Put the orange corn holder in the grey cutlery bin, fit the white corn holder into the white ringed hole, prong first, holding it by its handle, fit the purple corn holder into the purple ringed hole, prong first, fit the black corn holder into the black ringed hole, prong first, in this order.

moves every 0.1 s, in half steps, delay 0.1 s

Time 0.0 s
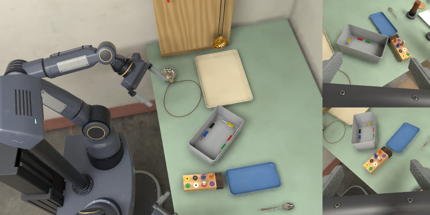C561 R493766307541565565579511439110e392721269 L474767410570562464458495410110e357734415

hold
R500502500498498500500
R505510505494494499500
R511526513485484494500
R516544520476472490500
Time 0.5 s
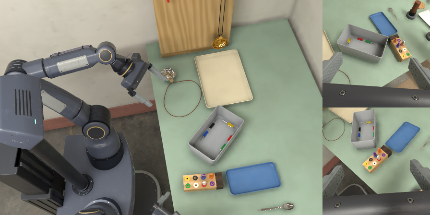C561 R494768308539567564581508442110e393721269 L474767410570562464458495410110e357734415

R522558528466462486500
R526572537457450482500
R527578545450438476500
R527584551445428473500e591494517
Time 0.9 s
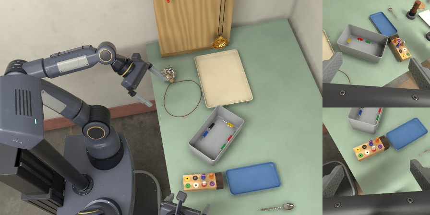C561 R499782315528579554595486472110e405719268 L474767410570562464458495410110e357734415

R527588560443418471500e594494538
R525590571438406467500e595494561
R522582573440404466500e582496572
R518572572442404466500e569498582
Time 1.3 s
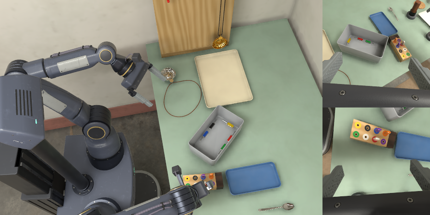C561 R505801329520593530584468544110e425718276 L474767410570562464458495410110e357735415

R512562571448408469500e554502586
R509552568453414473500e538504587
R506540563458424476500e525506580
R502530552465438482500e515506567
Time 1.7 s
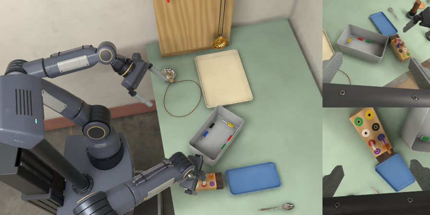C561 R508814344528596509526484595110e438718294 L474767410570562464458495409110e357734415

R499522539475454486500e507506551
R499514522483472492500e503504531
R498506510493486496500e500502516
Re499498504
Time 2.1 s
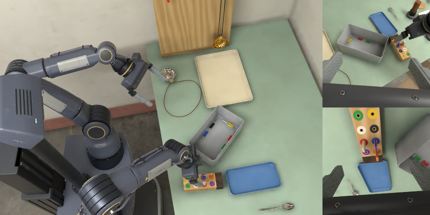C561 R508818352534594501495500600110e440720306 L474767410570562464458495410110e357735415

hold
hold
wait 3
R497498497
hold
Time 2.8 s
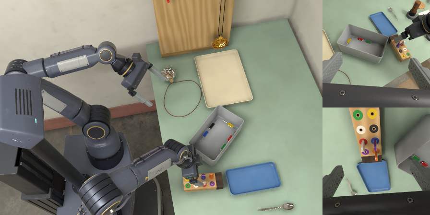C561 R508818352535594502495500600110e440720307 L474767410570562464458495410110e357734415

hold
R500500500500500500460
R504504499500500500460
R511510498500500500460
R516518500
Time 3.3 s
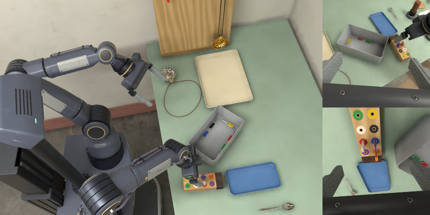C561 R508819352535594502495500600110e440720307 L474767410570562464458495410110e357734415

R520522501
R523522499
R521524499
R521524499
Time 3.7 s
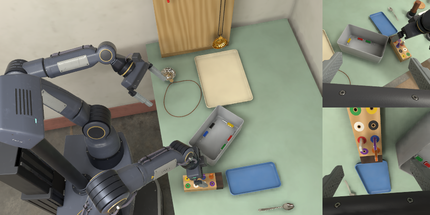C561 R513823352535594502495500600110e445722310 L474767410570562464458495410110e357734415

R523524499500500498460
R522522501500500500460
R520522501500500500460
R518524500500500500460
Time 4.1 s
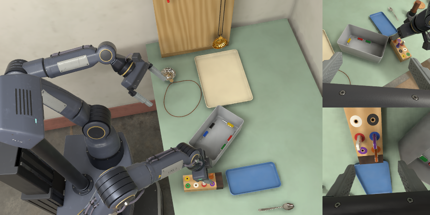C561 R518829352535594502495500600070e450725313 L474767410570562464458495410110e357734415

R515526497500500498460
R511528498500500498460
R504528499
R502528498
